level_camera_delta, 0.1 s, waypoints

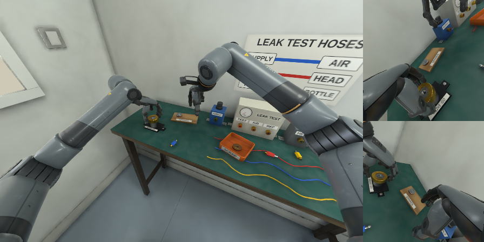R 59 270 475, -1 100 0, -14 0 99, 64, tips 17 6 124, 27 86 125, 6 87 125, -13 40 67. L -147 355 520, 1 100 1, -65 1 -76, 55, tips 20 -10 124, 27 -83 125, 6 -81 125, -13 -42 58. Base. Head 2 36. Camera 415, 0 59 81, 100 0 0

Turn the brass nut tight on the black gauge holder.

R500500500500501500499t500500500i500500500m500500500r500500500 L493456499500499500515t497508500i501492500m500490499r500502508 B500500500 E500499
